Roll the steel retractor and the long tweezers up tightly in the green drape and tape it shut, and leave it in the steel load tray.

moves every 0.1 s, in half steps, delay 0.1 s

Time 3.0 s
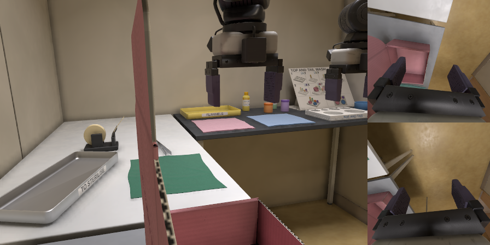C512 R598522405500600500598500518094e676487382 L524516363500600500598500518094e496469286

hold
B503500501
B509500503
B519501507
B530501510
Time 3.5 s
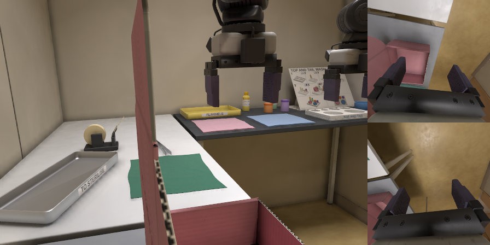C512 R597522406500600500598500518094e675487383 L523516364500600500598500519094e496469287

B540500513
B548500516
B555500519
B561499521
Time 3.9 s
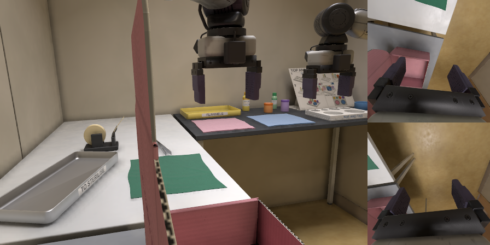C512 R589522422500600500597500522094e669487399 L517516376500600500597500523094e493469297

B567498523
B570497524
B572496525
B572495525
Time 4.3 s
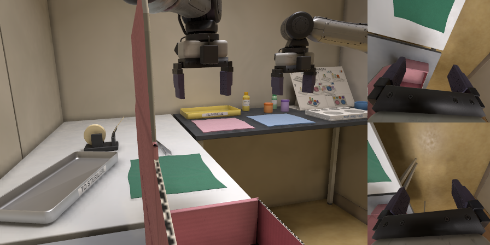C512 R577522446500600500596500529094e658487428 L508516396500600500596500529094e489469314

B571493524
B569492523
B565491523
B559491521
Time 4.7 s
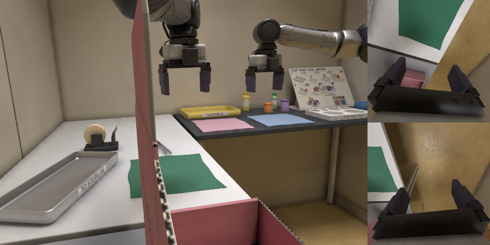C512 R564522471500600500594500535094e646487459 L499516417500600500593500535094e486469334

B552492519
B545492516
B537492513
B528494509
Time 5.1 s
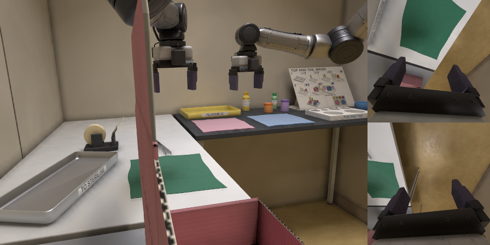C512 R554522489500600500592500540094e636487482 L492516431500600500591500540094e483469348

B518497506
B508499503
B505499507
B510497518
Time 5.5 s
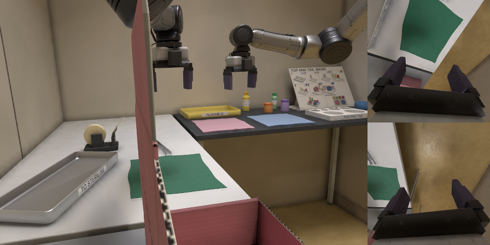C512 R551522495500600500591500542094e632487491 L490516436500600500591500542094e482469354

B519495533
B529493547
B536490559
B541487568
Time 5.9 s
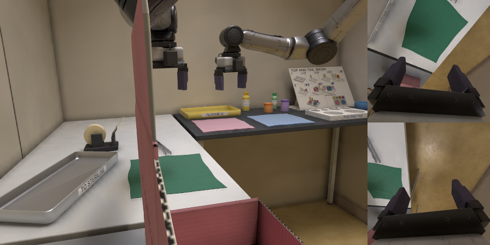C512 R540522496500600500586500551094e624487499 L485516431500600500586500551094e485469350

B544484574
B545481577
B544478578
B542477576
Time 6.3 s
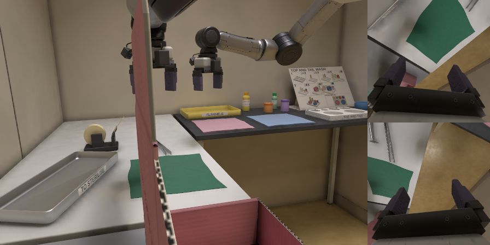C512 R519522498500600500573500568094e601487518 L479516423500600500573500568094e496469344

B537476571
B531477563
B525480552
B518485539
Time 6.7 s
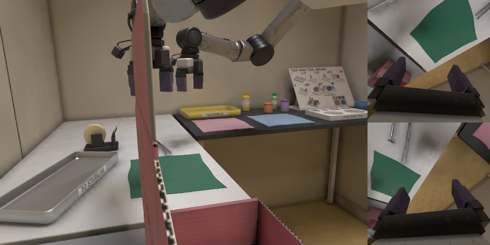C512 R504522497500600500559500581094e578487533 L480516416500600500559500581094e511469341

B511490525
B504496512
B501499509
B501499517
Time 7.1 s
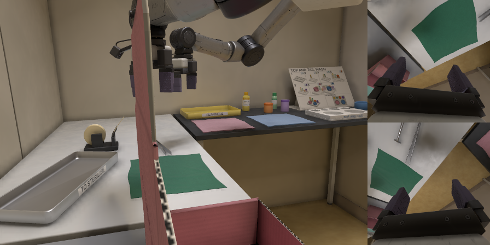C512 R500522496500600500553500585094e569487537 L481516413500600500553500585094e518469340

B503497532
B504495546
B505494557
B506493566
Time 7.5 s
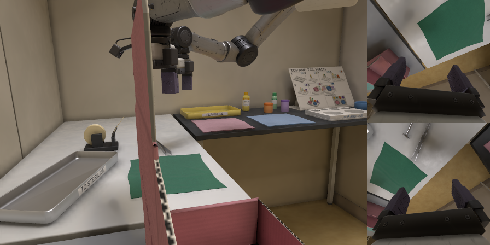C512 R495522487500600500545500589094e562487536 L485516402500600500544500590094e527469335

B506492573
B506491578
B506491580
B505491579
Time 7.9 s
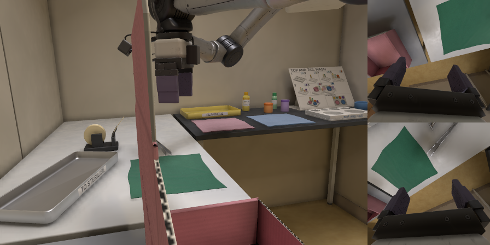C512 R490522468500600500525500597094e545487530 L497516383500600500525500597094e552469326

B504491576
B503491570
B503492562
B502493551
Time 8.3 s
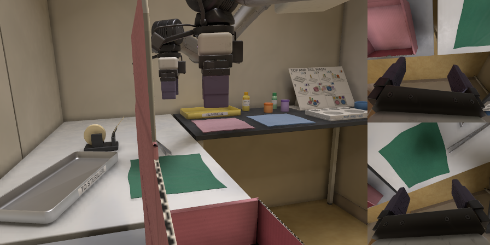C512 R489522448500600500504500600094e530487520 L514516366500600500504500600094e580469323

B501495539
B500497526
B500499513
hold
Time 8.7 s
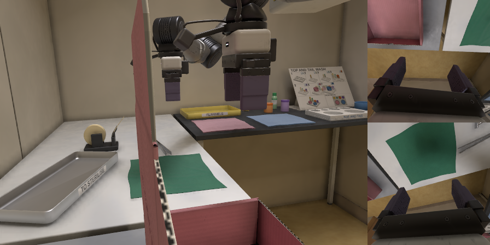C512 R491522438500600500494500600094e522487513 L524516360500600500493500600094e596469324

hold
hold
hold
hold
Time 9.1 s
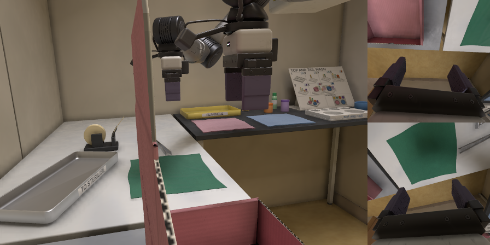C512 R491522438500600500493500600094e522487513 L524516360500600500493500600094e597469324

R496500510500494500460 L500498506500506500460
R490500524500486500460 L502496512500514500460
R481498542500476500460 L502494520500522500460
R477498552500470500500 L502494526500530500460
R475498560500464500460 L502492530500536500460
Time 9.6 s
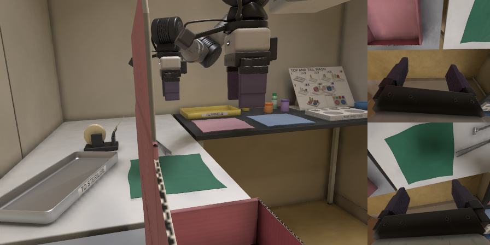C512 R489522442500600500484500599091e521486517 L524515362500600500502500600080e596469323

R473498564500462500463 L504492532500538500460
R473496566500462500500 L504492534500538500464
R473498564500462500500 L504490534500538500500
R473498564500462500500 L504490534500538500500
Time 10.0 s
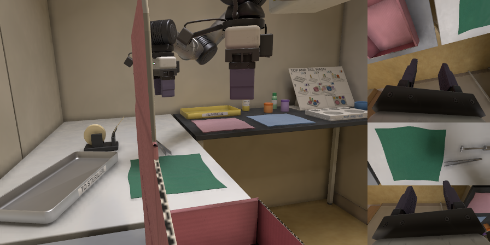C512 R483521455500600500459500591055e518483529 L525514368500600500528500596044e593469323

R471498564500462500500 L502490532500536500500
R473496564500462500500 L502492532500536500500
R473496566500462500500 L504492532500538500500
R473498566500462500500 L504492532500538500500
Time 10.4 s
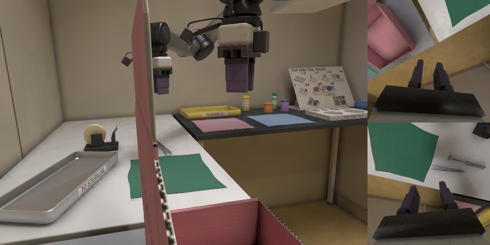C512 R477521468500600500436500576045e517478540 L525512375500600500552500585026e589470324

R473498566500462500500 L504492532502538500500
R471498564502462500500 L502490534502538500500
R471498564502462500500 L502490532500538500500
R473498564500462500500 L502492532500538500500
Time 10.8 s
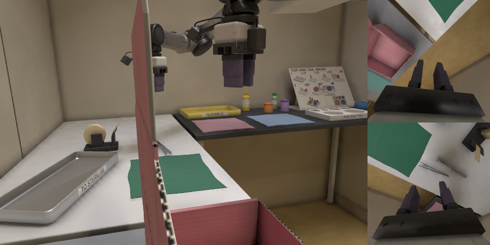C512 R472520481500600500417500556045e516474550 L526510382500600500574500568026e585471326

R473496564500462500500 L504492534500538500500
R473498566500462500500 L504492534500538498500
R471498566500462500500 L504490532500536500500
R473498566500462500500 L504490530500536500500
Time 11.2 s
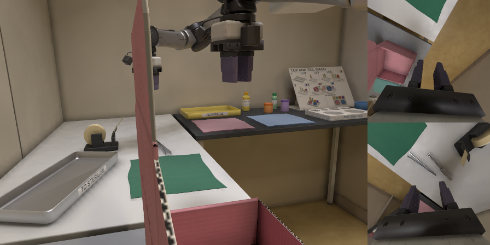C512 R466520495500600500405500531045e517469558 L526508389500600500589500545026e580473328

R473496564500462500500e502470534 L504492528500534500500
R473498564500462500500 L502494524500526500500
R471496564500462500500 L502496516500518500500
R475498560500462500500 L502498508e488496500
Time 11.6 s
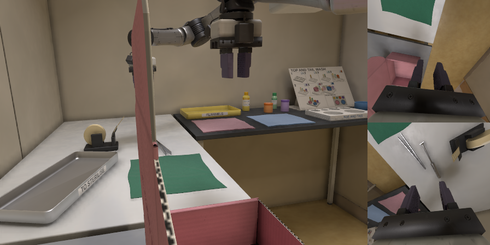C512 R460519508500600500400500504045e517463565 L527506395500600500597500523026e575475330

R477498556500466500500
R481498546500472500500 L500500500500500500500
R486498534500480500500 L500500500
R492500516
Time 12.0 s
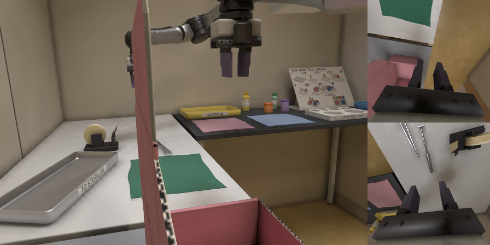C512 R455519519500600500402500480045e518460570 L527506396500600500598500519026e574474330

hold
hold
hold
hold
R500506500 L500506500
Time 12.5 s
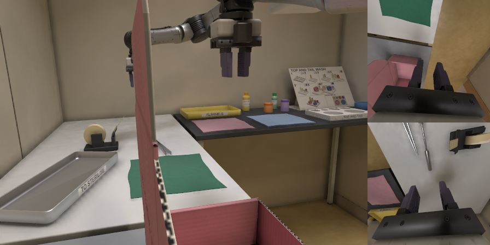C512 R454519521500600500403500476045e518459570 L527506396500600500598500519026e574474330

R502516500e500514502 L500516500e500516500
R502528500e500528502 L500528500e500530500
R502538500e500540502 L500538500e500542500
R500546500e500544500 L500546500e502544500
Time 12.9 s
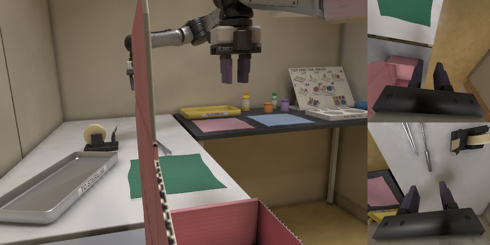C512 R454523521500600500403500476045e518462570 L527510396500600500598500519026e574477330

R500558500e500550496 L500558500e504548500
R500554500e500548498 L502554500e502546500
R500548500e500546500 L500548500e502546500
R498540500e500542500 L500540500e498544500
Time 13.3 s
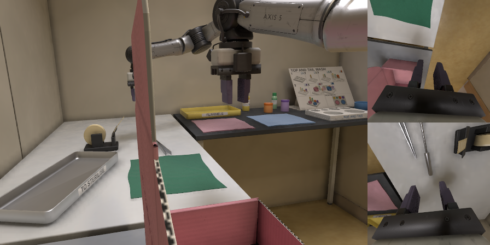C512 R454534521500600500403500476045e518472570 L527521396500600500598500519026e574487330

R498542500e500544500 L500542500e500544500
R500542500e500544500 L500544500e500544500
R500544500e500544500 L500546500e500544500
R500546500e500544500 L500546500e500544500
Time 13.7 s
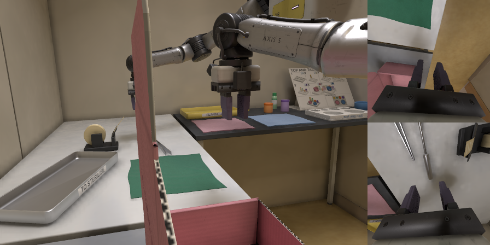C512 R454543521500600500403500476045e518481570 L527530396500600500598500519026e574496330

R500546500e500546500 L500544500e500544500
R500544500e500544500 L500544500e500544500
R500542500e500544500 L500542500e500544500
R500540500e500542502 L500542500e498544500
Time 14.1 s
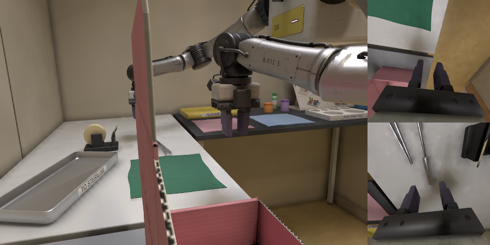C512 R454552521500600500403500476045e518490570 L527540396500600500598500519026e574505330

R500544500e500546502 L500544500e498546500
R500546500e500546500 L500546500e500546500
R500546500e500546500 L500546500e500546500
R500540500e500544502 L500540500e498544500
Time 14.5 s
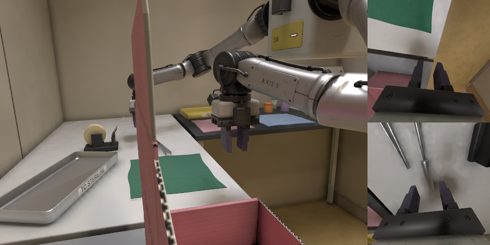C512 R454561521500600500403500476045e518499570 L527549396500600500598500519026e574515330

R500532500e500540504 L500532500e496542500
R500520500e500526504 L500520500e496528500
Le498512500
hold
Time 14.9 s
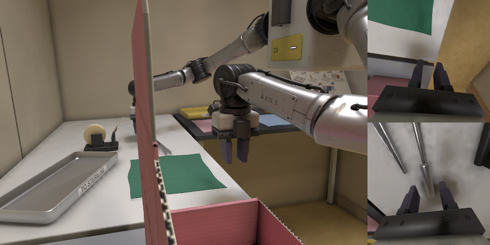C512 R454567521500600500403500476045e518507570 L527554396500600500598500520026e574523330

hold
R500504500
L500502500
hold
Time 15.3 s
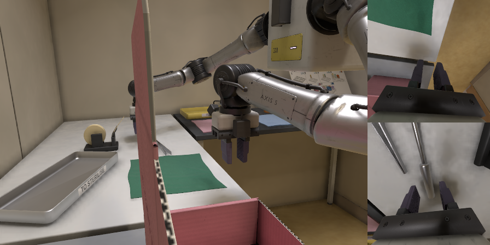C512 R454567521500600500403500476045e518507570 L527554396500600500598500519026e574523330

R500510502
R500522502
R500532502
R498534500
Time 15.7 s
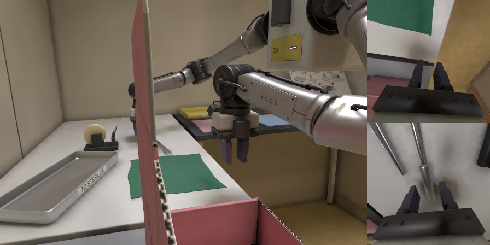C512 R454570522500600500403500476045e518508570 L527555396500600500598500519026e574523330

R498530500
R500524500
R500514500
R500506500
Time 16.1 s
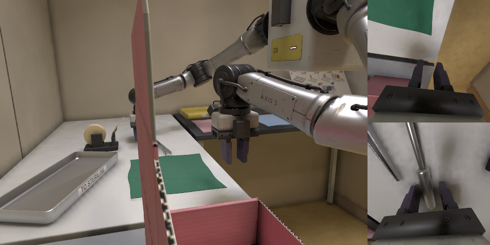C512 R454576522500600500403500476045e518511568 L527555396500600500598500519026e574523330

hold
hold
R500500500500500500460
R500500500500500500460
R500500500500500500460
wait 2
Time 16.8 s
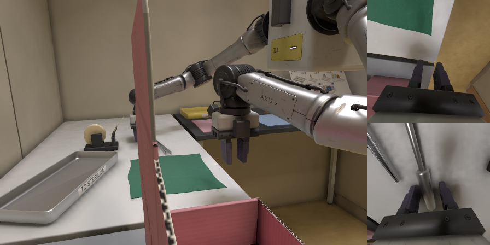C512 R454576522500600500403500476045e519511568 L527555396500600500598500519026e574523330

R500500500500500500461
hold
hold
hold
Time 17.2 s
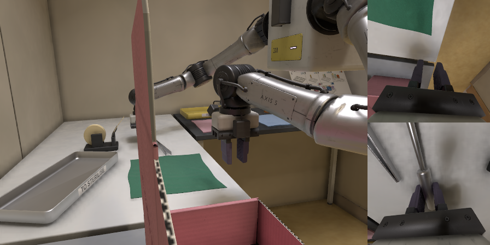C512 R454576522500600500403500476021e519511568 L527555396500600500598500519026e574523330

hold
R500492500
R500476500
R508456488
R520442470
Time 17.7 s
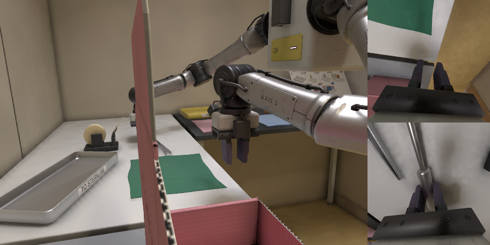C512 R454573522500600500403500476021e519510569 L527555395500600500598500519026e574523330

R537450446
R549472425500498500500
R559492413
R561498409
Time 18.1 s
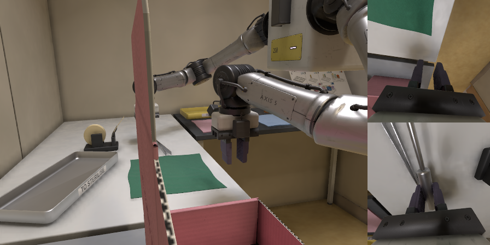C512 R462565510500600500403500475021e518509569 L527555396500600500598500519026e574523330

R561498411
R561498411
R561500413500498498500
R561498411
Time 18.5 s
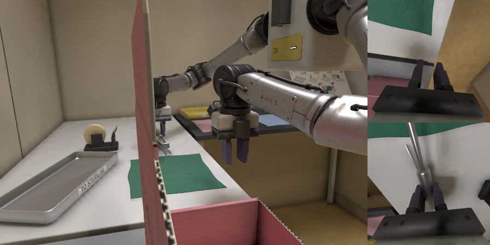C512 R475564491500600500403500475021e517513563 L527555396500600500598500519026e574523330

R559498411
R559498411500498500500e487520444
R561498411e487518440
R561498411
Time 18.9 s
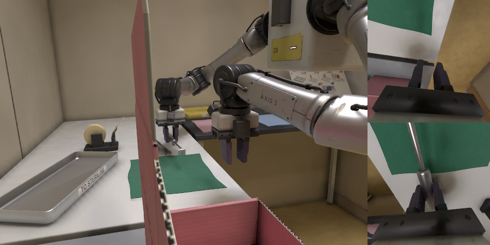C512 R488564473500600500403500474021e514518552 L527555396500600500598500519026e574523330

R557504413
R551512417498498500500
R537520430
R523526450
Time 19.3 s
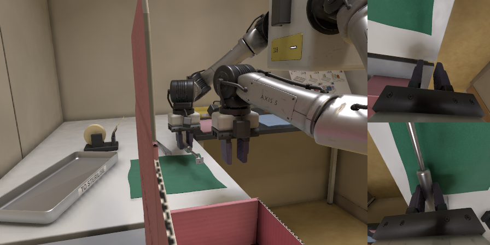C512 R499566456500600500404500473021e513523538 L527555395500600500598500519026e574523330

R508522472
R502512490
hold
hold
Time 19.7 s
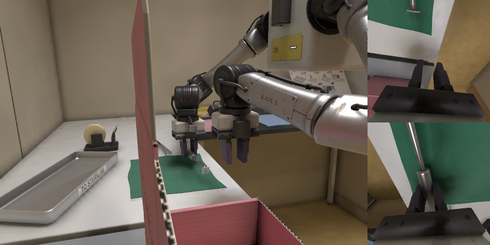C512 R501570451500600500404500473021e514526532 L527555395500600500598500519026e574523330

R500498500
R500506500
R500516500
R500526500
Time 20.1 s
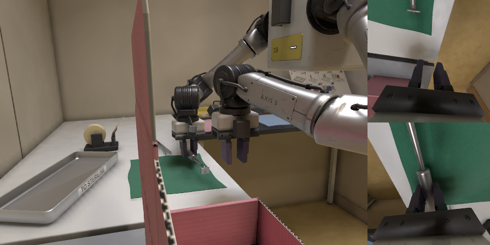C512 R501570451500600500404500473021e514526532 L527555395500600500598500519026e574523330

R500530500
R500524500500500500511
R500512500
hold
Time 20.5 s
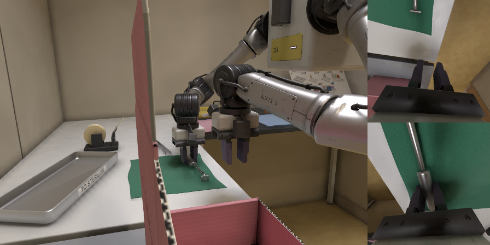C512 R501576451500600500404500473021e516528531 L527555396500600500598500519026e574523330

R500500500
hold
hold
hold
hold
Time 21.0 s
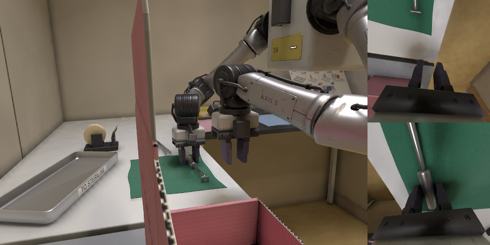C512 R501576451500600500404500473032e516528531 L527555396500600500598500519026e574523330

R500482500
R498462502500500500508
R486444520
R473440542500498500500
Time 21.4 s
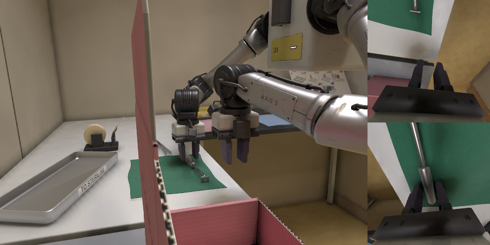C512 R501571451500600500404500473032e515527532 L527555395500600500598500519026e574523330

R459458569500494500500
R449482585
R443498595502494498500
R443500593502494500500
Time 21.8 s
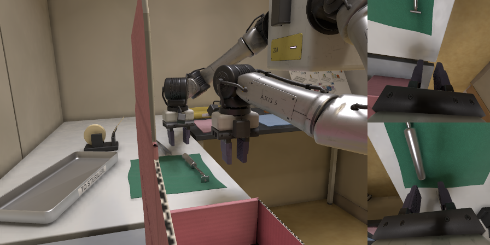C512 R492563466500600499405500470040e513521543 L527555396500600500598500519026e574523330

R445508589500494500500
R449518583500496500500
R461524565
R473522542
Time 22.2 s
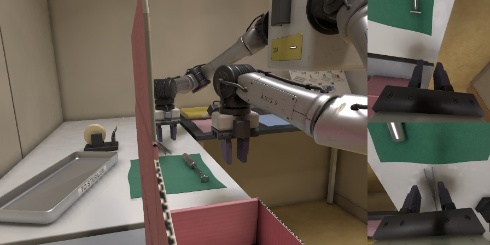C512 R481566484500600500406500467040e515516556 L527555396500600500598500519026e574523330

R488514518
R496506506
hold
hold
R500510502
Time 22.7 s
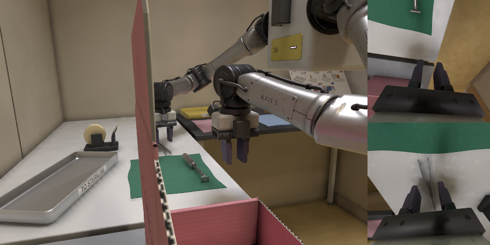C512 R478568487500600500406500467040e516516559 L527555395500600500598500519026e574523330

R500522504
R500532504
R500534504500502500500
R500532502
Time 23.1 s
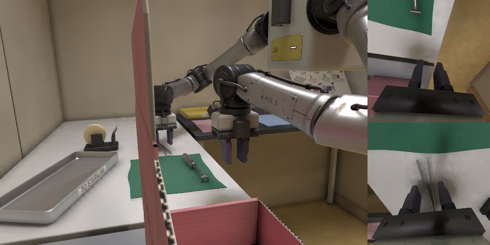C512 R478572488500600500406500466040e517517559 L527555396500600500598500519026e574523330

R500526500
R500516500
hold
R502504500
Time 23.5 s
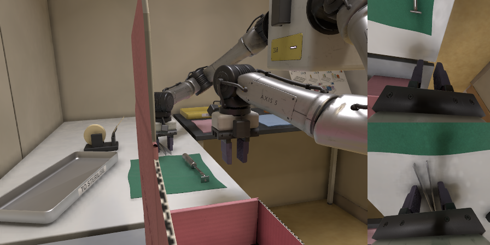C512 R478577488500600500405500467040e518519558 L527555396500600500598500519026e574523330

hold
R502504500500500500460
hold
hold
hold
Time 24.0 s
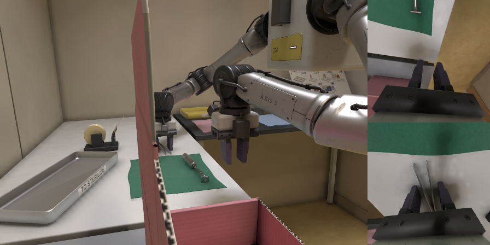C512 R478577488500600500405500467040e518519558 L527555396500600500598500519026e574523330

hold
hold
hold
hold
